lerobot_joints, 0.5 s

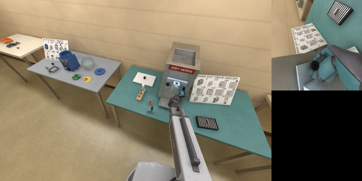R joints -12 72 57 99 29 46, 764 41 268, 99 11 12, 16 -66 -73, 31, tips 17 24 122, 24 69 123, 6 69 123, -8 28 65, -17 31 57. Torso joints 704. Base. Head 21 48. Camera 27 200 961, 62 24 -75, 36 -93 0
{"j1.pos": -11.7, "j2.pos": 71.7, "j3.pos": 56.9, "j4.pos": 98.8, "j5.pos": 29.2, "j6.pos": 46.0, "grip.pos": 33, "thumb_x.pos": 17.0, "thumb_y.pos": 23.6, "thumb_z.pos": 122.2, "index_x.pos": 24.0, "index_y.pos": 69.4, "index_z.pos": 122.7, "middle_x.pos": 6.3, "middle_y.pos": 69.0, "middle_z.pos": 122.7, "ring_x.pos": -7.7, "ring_y.pos": 28.0, "ring_z.pos": 65.5, "little_x.pos": -16.6, "little_y.pos": 30.7, "little_z.pos": 56.8, "t1.pos": 703.7, "forward.pos": 0.0, "left.pos": 0.0, "turn_left.pos": 0.0, "pan.pos": 21.2, "tilt.pos": 48.4}

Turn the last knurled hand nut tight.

{"j1.pos": -10.9, "j2.pos": 64.8, "j3.pos": 70.5, "j4.pos": 55.0, "j5.pos": 42.5, "j6.pos": 36.8, "grip.pos": 42, "thumb_x.pos": 15.0, "thumb_y.pos": 19.6, "thumb_z.pos": 121.2, "index_x.pos": 24.0, "index_y.pos": 73.4, "index_z.pos": 122.7, "middle_x.pos": 6.3, "middle_y.pos": 74.9, "middle_z.pos": 122.7, "ring_x.pos": -8.6, "ring_y.pos": 29.1, "ring_z.pos": 71.6, "little_x.pos": -17.5, "little_y.pos": 30.7, "little_z.pos": 64.9, "t1.pos": 703.8, "forward.pos": 0.0, "left.pos": 0.1, "turn_left.pos": 0.0, "pan.pos": 21.2, "tilt.pos": 48.4}
